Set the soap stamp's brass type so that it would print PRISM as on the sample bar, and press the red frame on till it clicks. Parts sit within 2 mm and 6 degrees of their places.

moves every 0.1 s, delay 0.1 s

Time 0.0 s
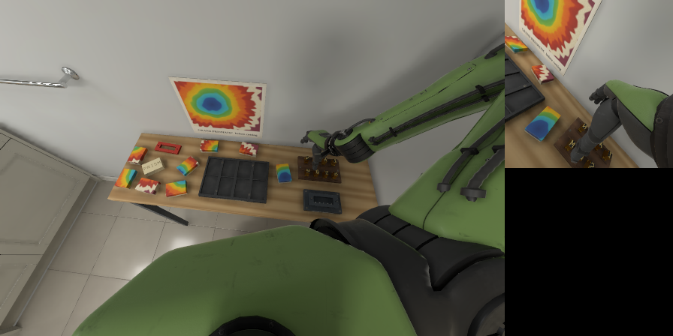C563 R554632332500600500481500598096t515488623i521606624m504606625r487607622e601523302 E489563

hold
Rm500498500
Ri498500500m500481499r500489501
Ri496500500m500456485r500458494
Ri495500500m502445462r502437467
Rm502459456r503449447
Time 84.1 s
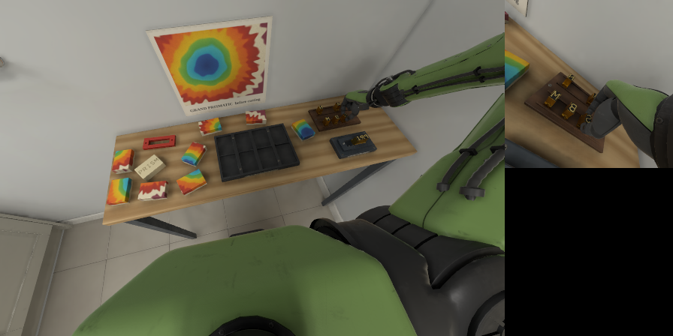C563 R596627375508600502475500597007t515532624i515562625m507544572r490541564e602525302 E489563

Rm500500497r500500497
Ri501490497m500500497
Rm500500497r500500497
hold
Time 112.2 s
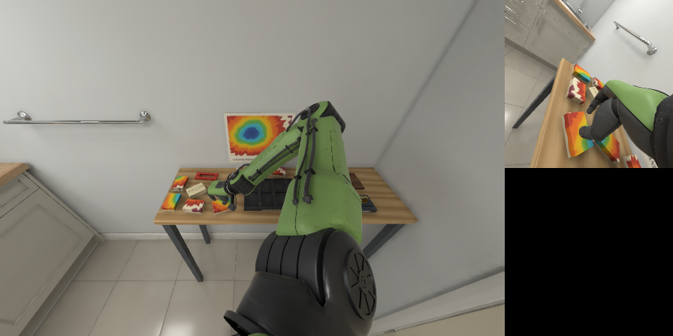C540 R465643363494597522408486536018t515524625i515570626m507543574r490540566e544548347 E440540

B501499561
B501499553
R501500500 B500499543
R501500500 B501499531
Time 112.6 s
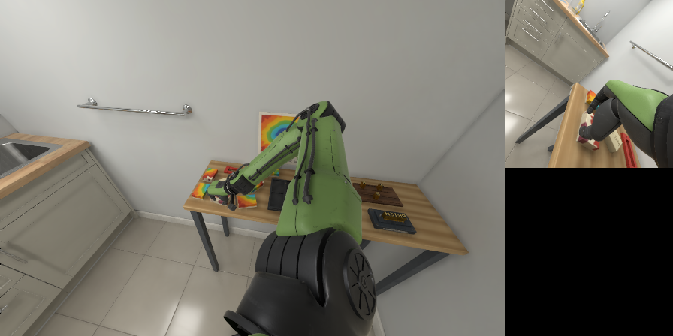C540 R465643363494597522408487536018t515524625i515570626m507543574r490540566e544548347 E440540

R501500500 B501499519
hold
R501501500
R501500500
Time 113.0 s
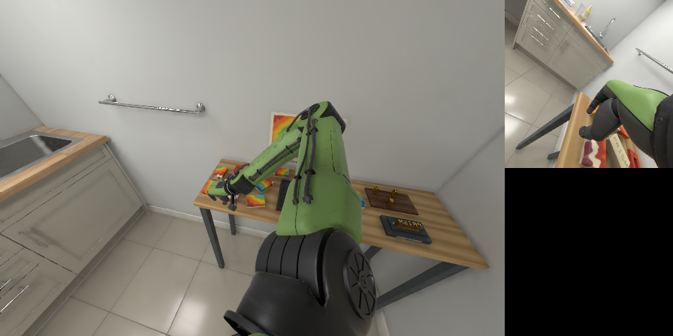C540 R466644363494597522408487536018t515524625i515570626m507543574r490540566e544548347 E440540

hold
hold
B500500500
Rt500499500i500502500m499500501
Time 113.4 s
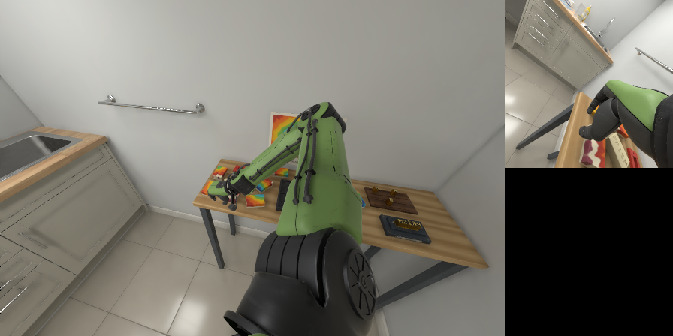C540 R465644363494597522408486536018t515524625i515570626m507543574r490540566e544549347 E440540

Rt500491501i501512501m499501513
Rt500478501i501523501m498514535
Rt500469499i504527500m499545547
Rt500473497i506521498m500555536
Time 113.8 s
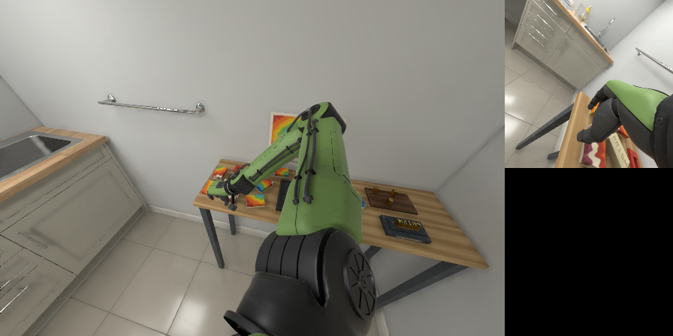C540 R465643363494597522408486536056t515504626i516592627m505557610r490540566e544549347 E440540

Ri507514497m502548515
Rm502526501
Rm501510499
hold
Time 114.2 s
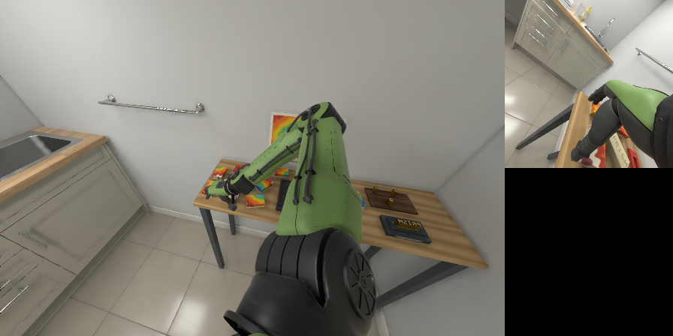C540 R465643363494597522408486536096t515488623i523603625m506606625r490540566e544549347 E440540

Rm500501500
R500500500t500508501i501497500m500496500
R502498505502503502500t500518501i501489500m500487500
R503496511504507504500t500517501i500490500
R505493517505511507500t500512501i500493499m500487501
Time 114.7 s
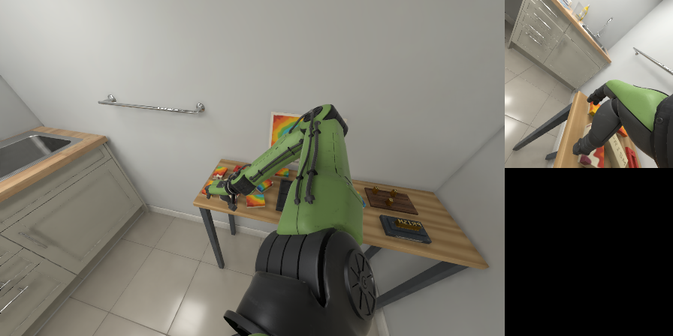C540 R466642365492597525410483540076t515503624i524593626m506595625r490540566e548551346 E440540

R507492522507513508500i500492499m500494500
R508491525508515508500t500503500i500496500m500495500
R508492525507517507500i500496500m500495500
R508493525506517506500t500502500i500499500m500498500
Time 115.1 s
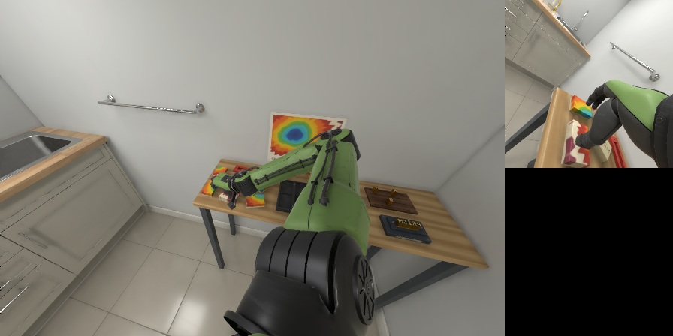C540 R469639376488592536423468556064t515509624i524587625m506588625r490540566e559567340 E440540

R507495526505517505500t500507500i500497500m500497500r500500498
R507496527505518505500t500501500i500499500m500499500r500500501
R507496528503519504500t500498500i500499500r500500501
R506497529502519503500
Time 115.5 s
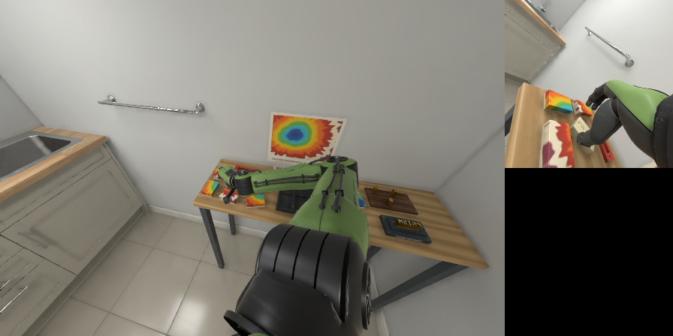C540 R473637388493589544443460572059t515511624i524585625m506585625r490540566e561585334 E440540

R505498530501519503500
R504499531499519502500
R504498533498519502500
R505498534497519502500
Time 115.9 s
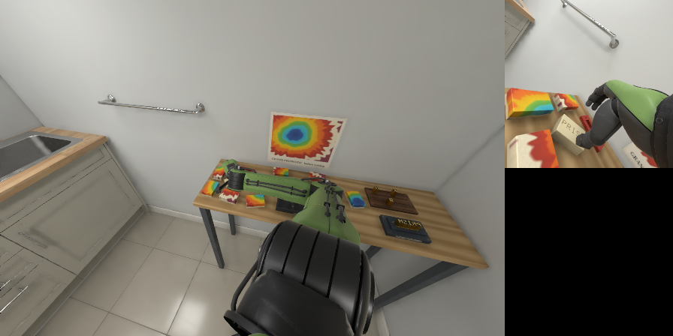C540 R475638401502590543467460585061t515509625i524585625m506585625r490540566e551602330 E440540

R507498535496518502500
R507499535494518501500
R508500536493518502500
R510501536492517502500
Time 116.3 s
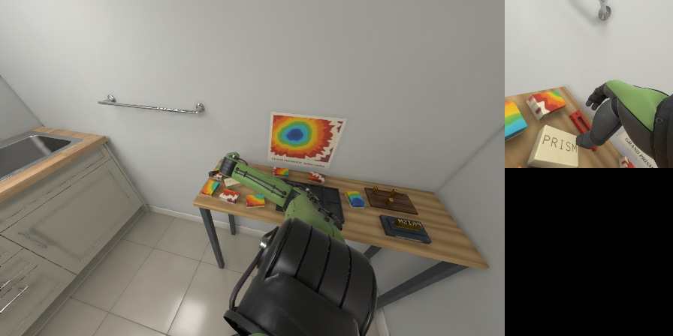C540 R477639415510594533492468594062t515509625i524585625m506585625r490540566e534608332 E440540

R513501535492516502500
R515501533491516503500
R517502531490516504500
R519505527489515504500
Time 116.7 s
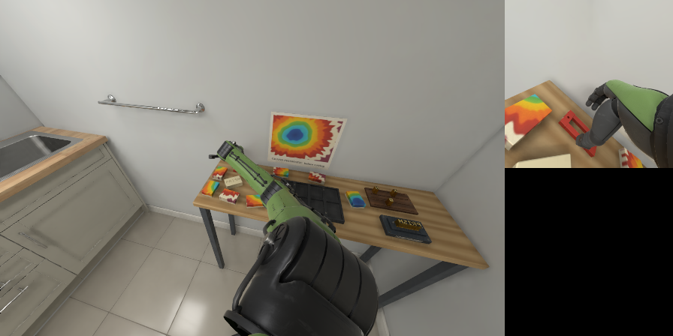C540 R482640428512598515516483597062t515509625i524585625m506585625r490540566e517603337 E440540

R522507522489514505500
R521507515491511505500
R518506509494508504500
R512507503497505502500
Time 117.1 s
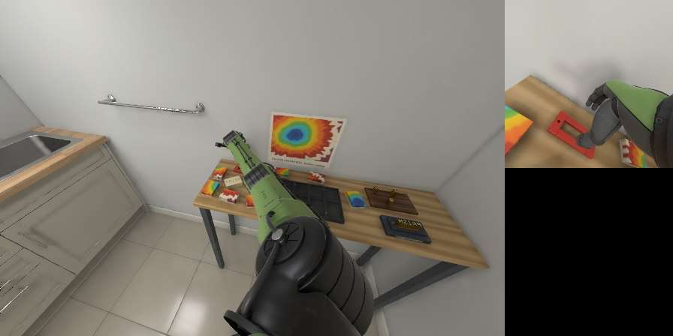C540 R489644435506600499532499595062t515509625i524585625m506585625r490540566e507591343 E440540

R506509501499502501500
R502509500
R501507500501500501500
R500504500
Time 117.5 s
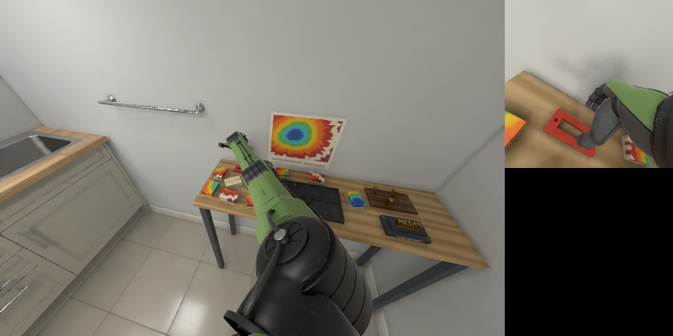C540 R490647435505600498534500594062t515509625i524585625m506585625r490540566e506590343 E440540

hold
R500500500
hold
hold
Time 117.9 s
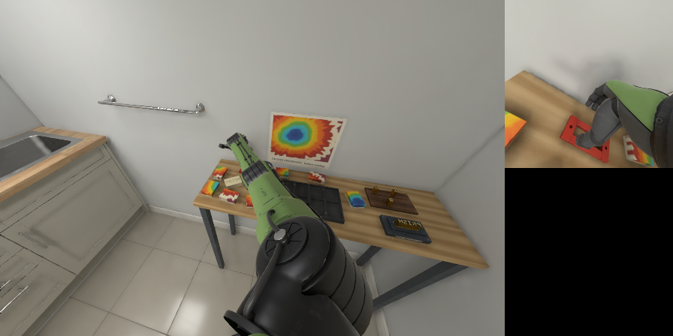C540 R490648435504600498534500594062t515509625i524585625m506585625r490540566e506591343 E440540

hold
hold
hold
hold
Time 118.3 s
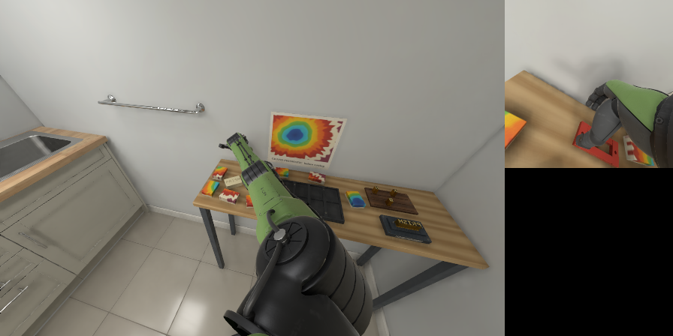C540 R490648435504600499534500594062t515509625i524585625m506585625r490540566e506591343 E440540

R500496499e500497500
R500489499e500490500
R500483499e500483500
R501481499e500481500
R501485499e500486501
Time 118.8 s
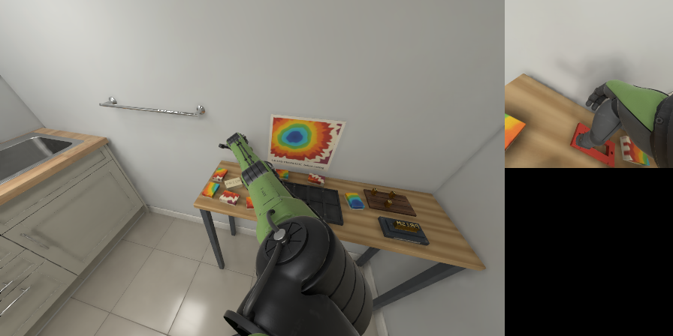C540 R490648435504600499534500594062t515509625i524585625m506585625r490540566e506590343 E440540

R500493500
hold
hold
hold
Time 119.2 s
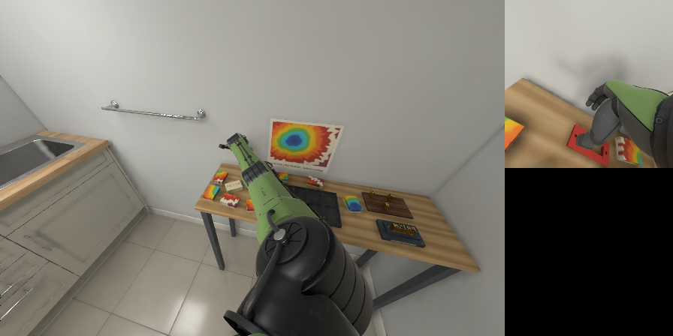C540 R490648435505600498534500594062t515509625i524585625m506585625r490540566e506591343 E440540

hold
R513498493498499493500
R526499486496498487500
R531508481496498485500
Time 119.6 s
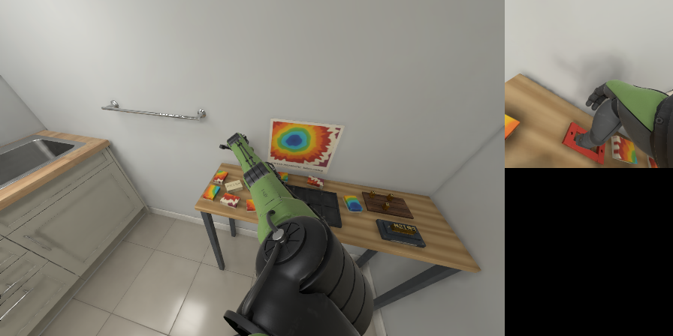C540 R496648432514599496532499595062t515509625i524585625m506585625r490540566e511594342 E440540

R527516480496498487500
R516517487
R505513495
R500510499
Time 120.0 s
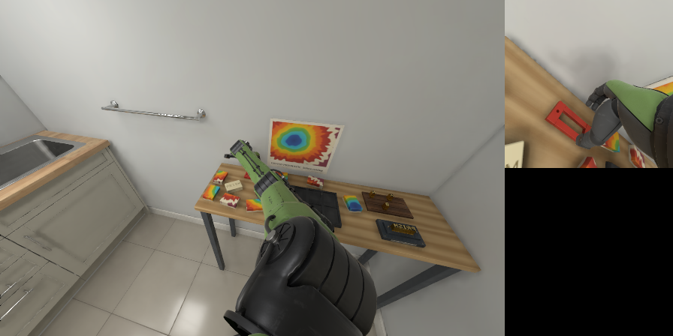C540 R503654427525597493530499595062t515509625i524585625m506585625r490540566e516599339 E440540

R500507500
R500504500500500501500
hold
hold
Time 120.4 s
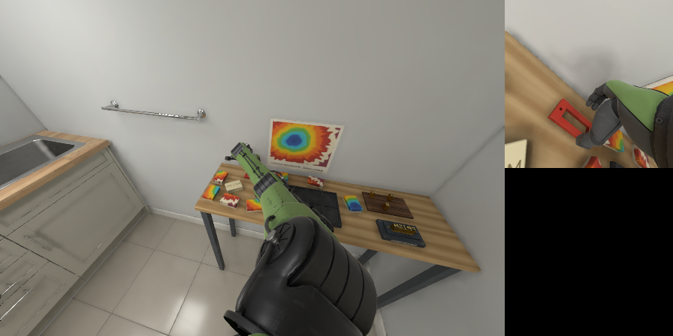C540 R503656427524597493530499595062t515509625i524585625m506585625r490540566e516600339 E440540

hold
R501503500
R503508501
R503515501500500502500
R501519500500500503500
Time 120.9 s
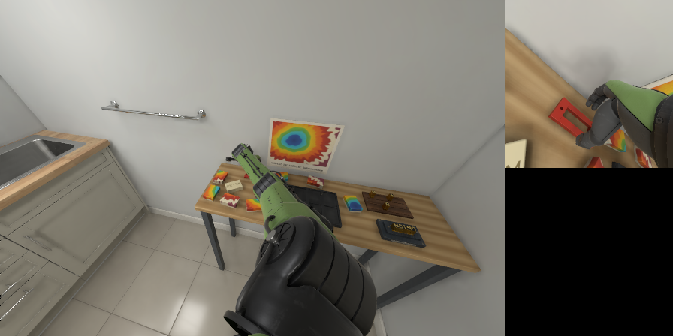C540 R504658427524597493530499595062t515509625i524585625m506585625r490540566e515600339 E440540

R500518499
R500513500500500502500
R500506500
R500502500
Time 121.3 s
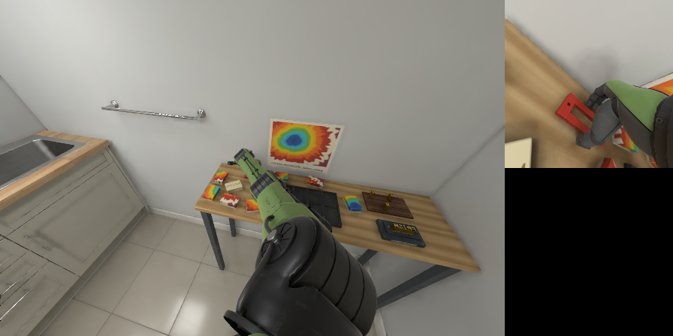C540 R504665427520598493530501595061t515509625i523585625m506585625r490540566e513600339 E440540

hold
R500502500
Rt500504500i501496500m500496500
Ri501495500m500495500
Rt500504500m500495500
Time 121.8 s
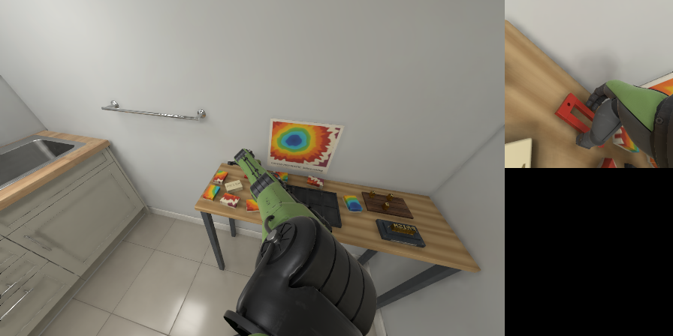C540 R504665427520598493530500595057t515511625i524584625m506582625r490540566e513600339 E440540

Rt500504500i500495500m500495500
Rt500504500i500495500m500495500
Rt500504500i500495500m500495500
Rt500499500i500495500m500499500
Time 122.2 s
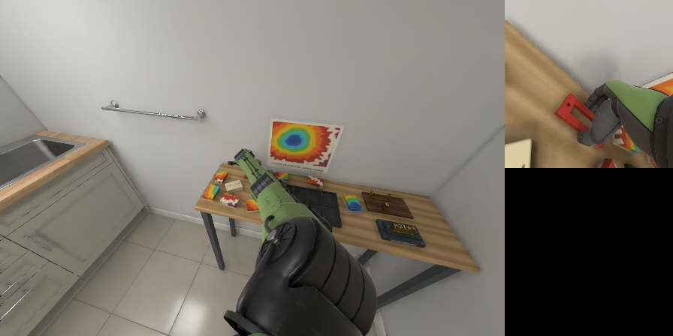C540 R504665427520598494530500595050t515514625i524580625m506577626r490540566e513600339 E440540

Ri500495500
Ri500495500
Ri500495500
Ri500495500
Rt500501500i501500500
Rt501516498i500493499m500492498r500500499
Rt502532492i499485497m500484495r500500497
Rt504542486i498478495m499479492
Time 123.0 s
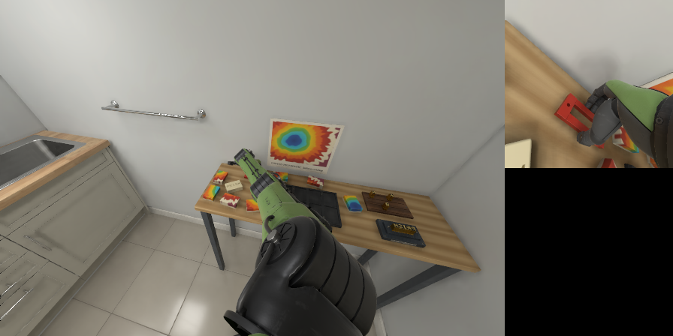C540 R504665427520598493530500595046t515516624i524577625m506577625r490540566e513600339 E440540

Rm499479492r500500497
Rt503540486i498477495m499477492r500500497
hold
Rr500500497
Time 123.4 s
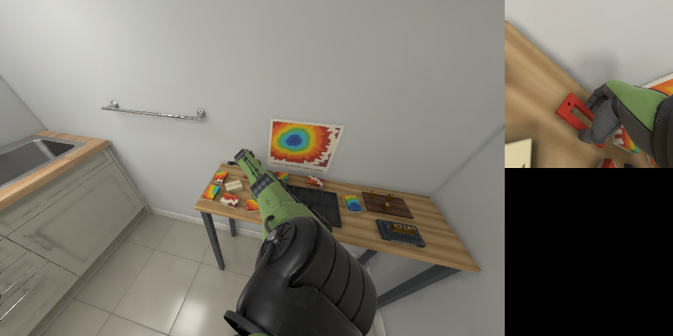C540 R504665427520598493530500595043t515518624i524577625m506576625r490540562e513600339 E440540

R500502499
R500498499t504541485m500478493r500501497e500497500
R500491499e500490500
R500483500t503538487i498479495m499481494r500501498e500483500
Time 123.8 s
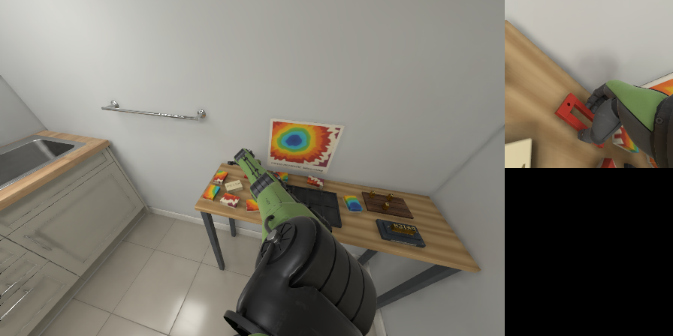C540 R504665427521598493530501595042t515518624i524576625m506574624r490541558e513599339 E440540

R500476499t503525492i499486497m499488497r500501498e501480500
R500474499t500504500i500493499m500494500e502479499
R500501500t501505500i499492498m500493500r500501499e498496500
Rt501508498i499490498m500492499e499511500
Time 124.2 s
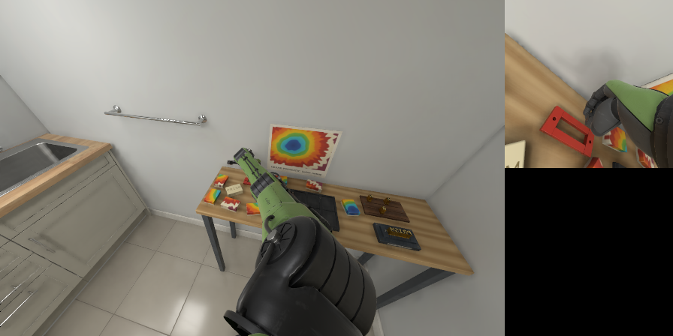C540 R504664427521598493531500595000t517550616i523558622m506555620r490542556e513601339 E440540

Rt502511496i498489497m500492498
Rt502514494i498487496m500490497
Rt502515492i498485495m499489496
Rt502516491i498485494m498489495
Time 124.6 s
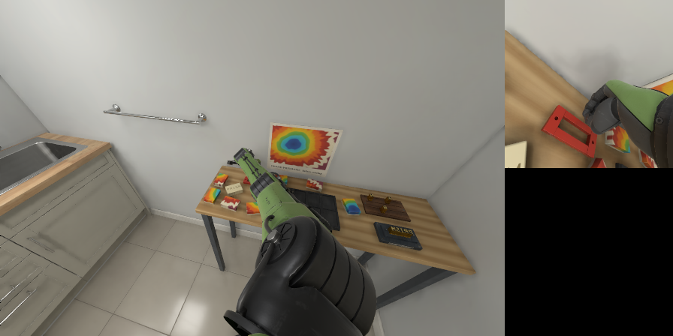C540 R504664427521598493530501595000t518551618i523557624m507551622r490543556e513600339 E440540

Rt497489506i501500502m500501504r500498510
Ri501500502
Rt498489505i501498501
R500499499t498495502i500495500m501503502
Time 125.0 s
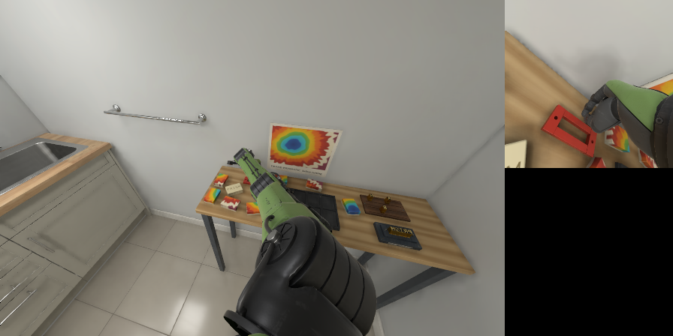C540 R504664427521598493530501595000t517545622i524557626m506548624r490540565e513600339 E440540

R500493499t498495500i499498499e500493500
R500484500t498499500i499498499m500499499r500500498e500484500
R500478500t499501499i499498499m500498499r500500497e500479500
R500479499t501518493i498491496m499491495r500500497e500479500
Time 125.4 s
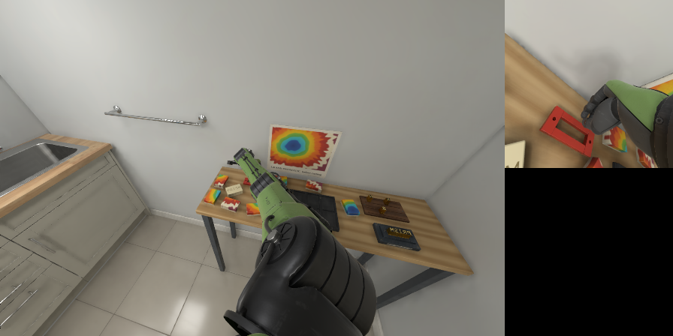C540 R504664427521598493530501595000t516541623i524553625m506550625r490541565e513600339 E440540

R500484499t501518492i498490496m499491495r500500497e500483500
R500492499t500509497i499496498m500496498r500500497
Rt499498500i500501500m501501500r500500497
Rt498497501m501501501r500500497
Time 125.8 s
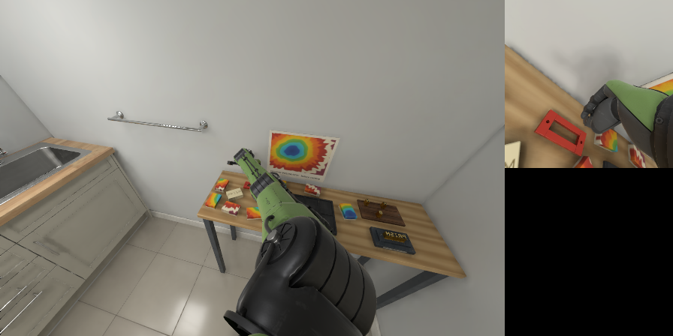C540 R504665427521598493531501595000t516544622i524552625m506548624r490541561e513600339 E440540

Rr500501498
Rt499499500r500501500
B500500499
Ri500499500 B500500490
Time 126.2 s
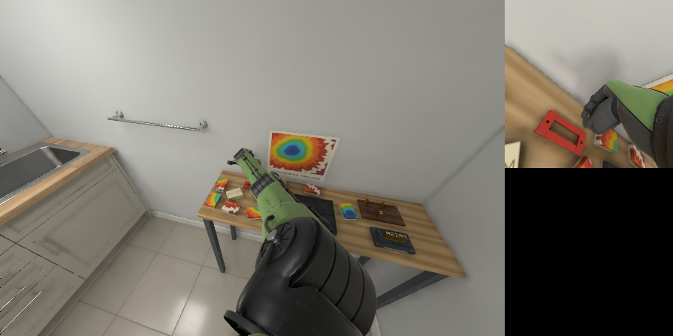C540 R504664427521598493531501595000t516542623i524553625m506549625r490542559e513600339 E440540

Rr500500501 B500500473
R502500500 B500500457
R503500501i499499500 B500500450
B500500456
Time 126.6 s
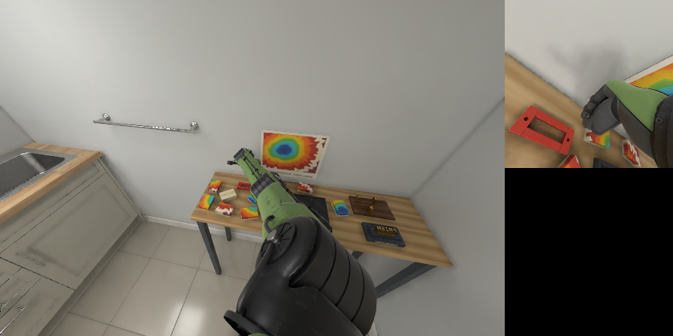C540 R505664427521597493531501595000t516541622i524552625m506549625r490542560e516600339 E440540

B500500472
hold
R496499498
hold
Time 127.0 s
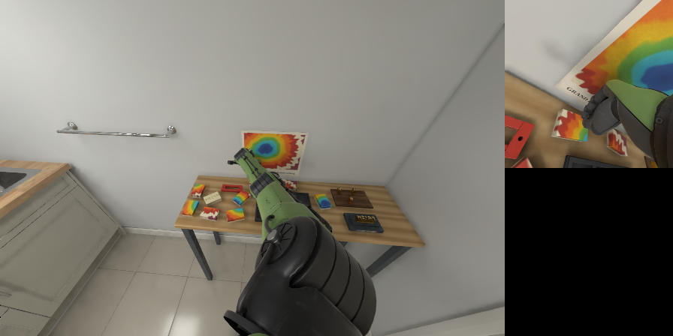C540 R504664427520598493531501595000t516541622i523552625m506549625r490542560e513599339 E440540

Rt498501500
R502500500
hold
hold
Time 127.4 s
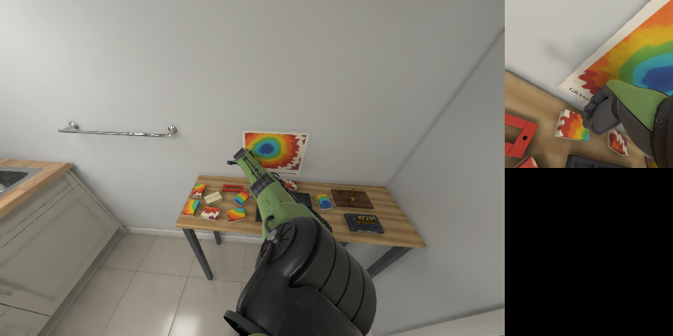C540 R504664427521598493531501595000t516541623i523552625m506549625r490542560e513600339 E440540

hold
hold
hold
R492494500500499500500t498498500i500501500m500502500r500500501
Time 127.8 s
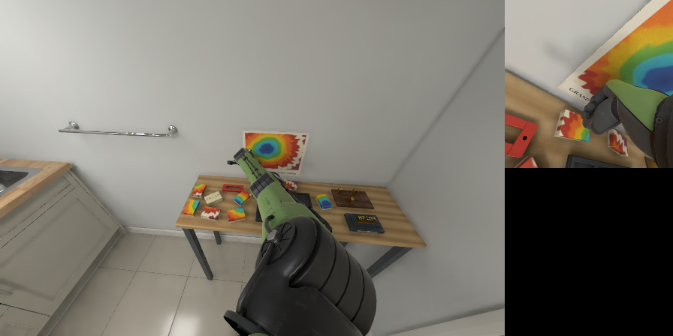C540 R504664427521598493531501595000t516541623i523552625m506549625r490542560e513600339 E440540

R482488500501497501500t498486502i501513502m501515502r500499503
R471484498501496502500t498472501i503526501m501525501r500499505
R464486495501495503500t499470501i500528500m500527500r500499505
R459492493501493504500i499520499m499523499
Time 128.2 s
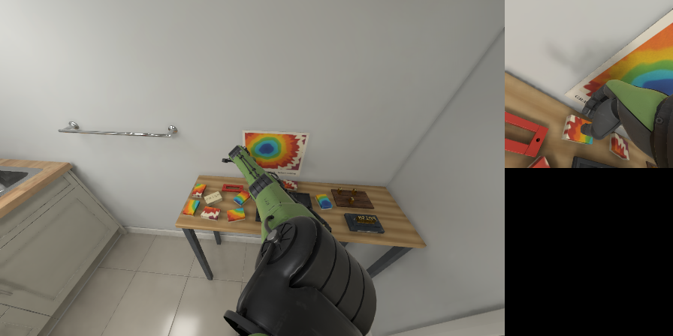C540 R493659426518598495525500597040t514518624i525575627m507571626r490540565e511601338 E440540

R459500490501492504500t501490500i499510499
R461510487501493505500t501497500
R466518485501493505500
R474519486501494504500
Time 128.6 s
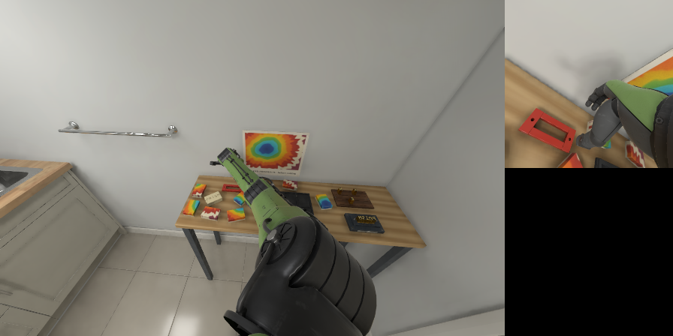C540 R478661422513599498516500599062t514508624i524585626m506585625r490540566e508604336 E440540

R482517490501496504500
R491515495500498503500
R496513498
R499510500
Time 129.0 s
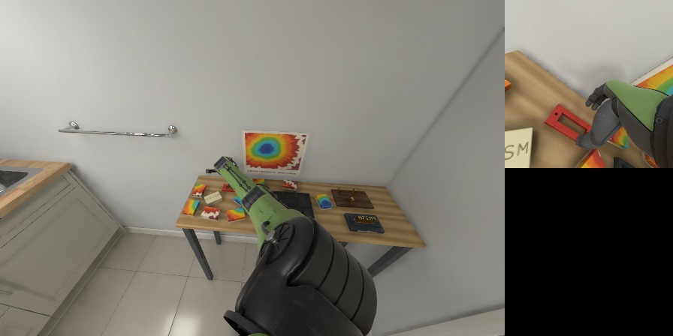C540 R472669418508600499510500599062t515508624i524585626m506585625r490540566e506608332 E440540

R500508500500500501500
R500505500
hold
hold
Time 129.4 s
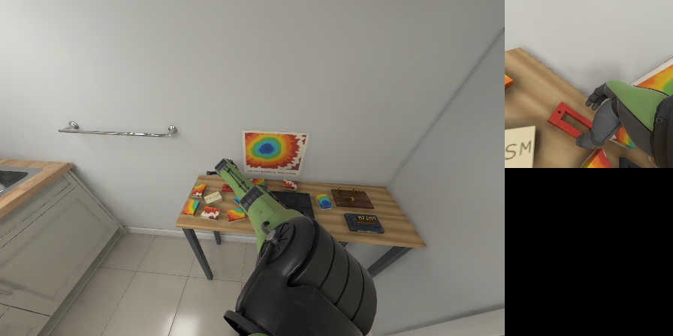C540 R472671418507600499510500599062t515508624i524585626m506585625r490540566e505608332 E440540

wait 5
R500502500
R500509500e500509500
R500517500e500518500
R500522500e500522500
R500520500e500521500
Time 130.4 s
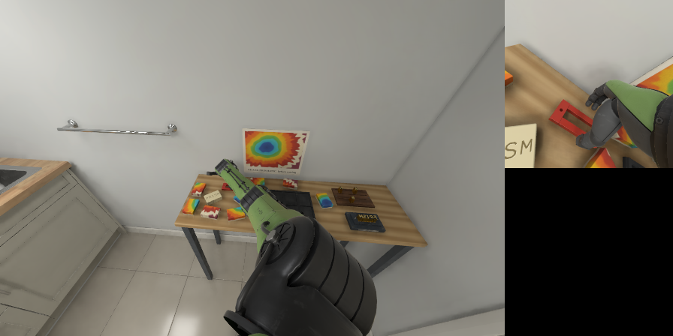C540 R472671418507600499510500599062t515508624i524585626m506585625r490540566e505609332 E440540

R499515500e500516500
hold
hold
hold
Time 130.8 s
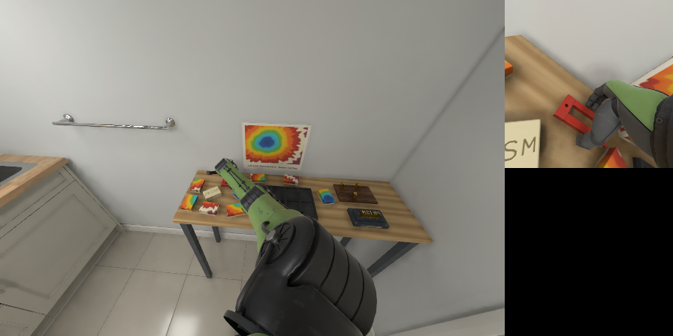C540 R472670418507600499510500599062t515508624i524584626m506585625r490540566e505608333 E440540

hold
Rt500502500m500499500
Rt500507500i500496500m500495500
hold
Rm500495500
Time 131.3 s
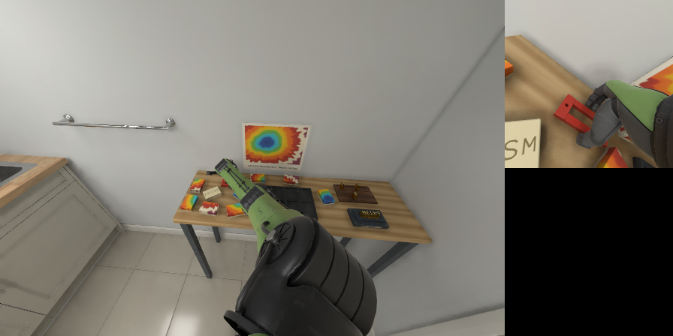C540 R472671418507600499510500599054t515513624i524583626m506581625r490540566e505608332 E440540

Rt500504500i500495500m500495500
Rt500504500m500495500
Rt500499500i500495500m500498500
Ri500495500m500500499
Ri500495500
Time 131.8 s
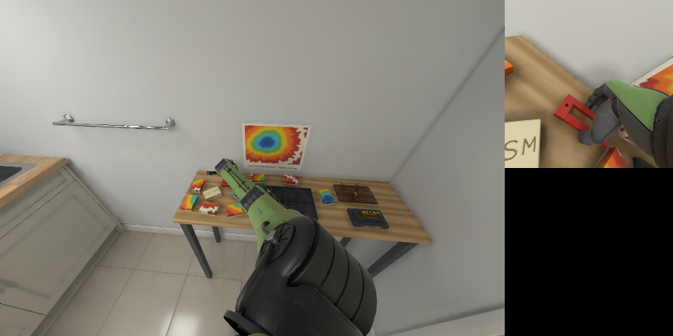C540 R472671418507600499510500599050t515514624i524579626m506578625r490540566e505608332 E440540

Ri500495500
Ri500494500
hold
Ri500498499
Rt501518498i499491498m500493499r500500498
Rt503534492i498484496m500485496r500500497
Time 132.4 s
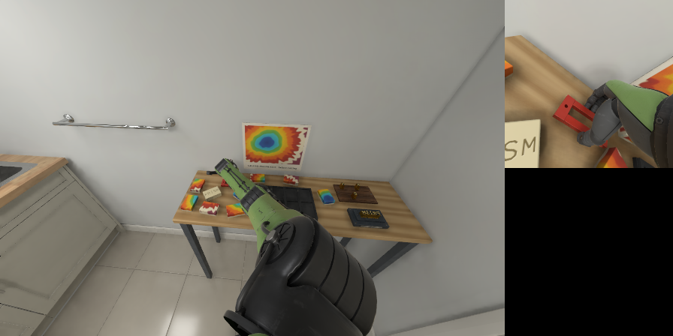C540 R472671418507600499510500599049t515513624i524576625m506578625r490540566e505608332 E440540

R500501499t504543486i497478495m499481494
Rt504540486r500500497
Rt504541486i498475494m499479494r500500497
hold
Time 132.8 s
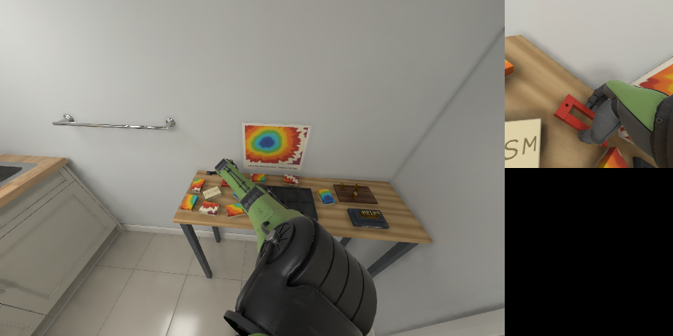C540 R472671418507600499510500599044t515518624i523576625m506577625r490540563e505608332 E440540

Rr500500497
hold
hold
R500499500t504541485i497476494r500501498
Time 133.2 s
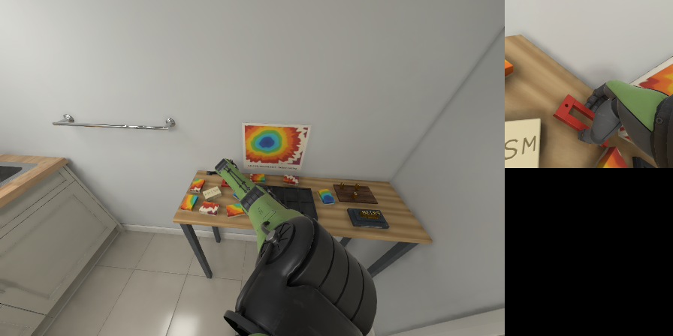C540 R472671418507600499510500599044t515517624i524576625m506576625r490540559e505608332 E440540

R500494500e498492501
R500485500e498483501
R499476500m500480493r500501498e499477501
R500472499e501477500
